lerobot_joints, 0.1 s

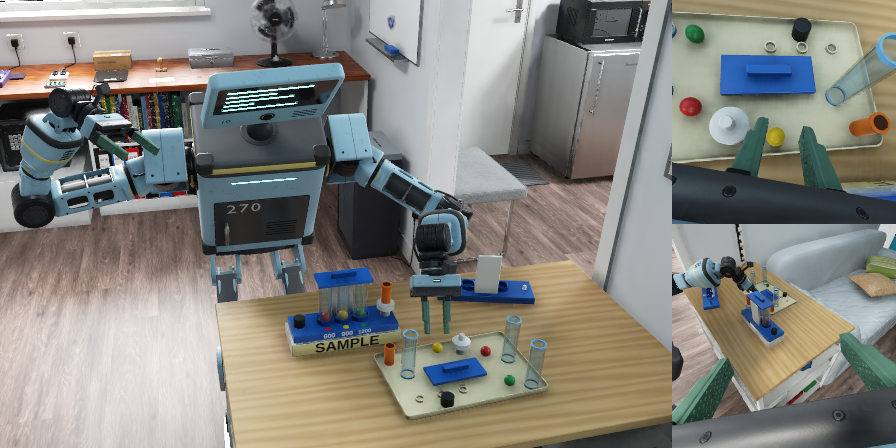R joints 65 75 40 132 -54 84 -3, 306 -296 422, 58 69 -42, 81 -53 25, 110. L joints 78 52 -39 104 -128 74 25, 630 325 67, 60 -12 -79, -20 -98 0, 33. Torso joints 336. Base. Camera 1800 -194 975, -87 21 -46, 23 97 1
{"right_j1.pos": 64.5, "right_j2.pos": 75.4, "right_j3.pos": 39.6, "right_j4.pos": 132.1, "right_j5.pos": -53.6, "right_j6.pos": 84.4, "right_j7.pos": -2.7, "right_grip.pos": 100, "left_j1.pos": 77.8, "left_j2.pos": 52.0, "left_j3.pos": -38.8, "left_j4.pos": 103.8, "left_j5.pos": -128.1, "left_j6.pos": 73.6, "left_j7.pos": 24.7, "left_grip.pos": 30, "t1.pos": 335.8, "forward.pos": 0.0, "left.pos": 0.0, "turn_left.pos": 0.0}

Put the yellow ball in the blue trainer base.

{"right_j1.pos": 64.5, "right_j2.pos": 75.4, "right_j3.pos": 39.6, "right_j4.pos": 132.1, "right_j5.pos": -53.6, "right_j6.pos": 84.4, "right_j7.pos": -2.7, "right_grip.pos": 100, "left_j1.pos": 77.8, "left_j2.pos": 51.4, "left_j3.pos": -39.2, "left_j4.pos": 103.1, "left_j5.pos": -129.3, "left_j6.pos": 73.7, "left_j7.pos": 25.4, "left_grip.pos": 30, "t1.pos": 335.8, "forward.pos": 0.0, "left.pos": 0.0, "turn_left.pos": 0.0}
